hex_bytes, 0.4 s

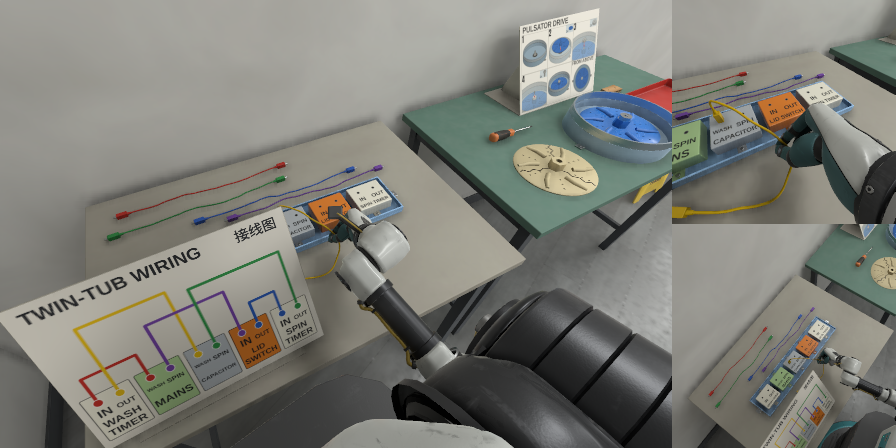R -7 608 467, -56 81 16, 28 0 96, 0, tips 14 41 124, 17 50 125, 6 44 69, -10 40 61, -21 40 55. Base. Camera 677, 0 77 64, 100 0 0

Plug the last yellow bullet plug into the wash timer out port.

60B8C96F2800800800FEB8008008008008008008008017CF8028057D87F88047E2800800800
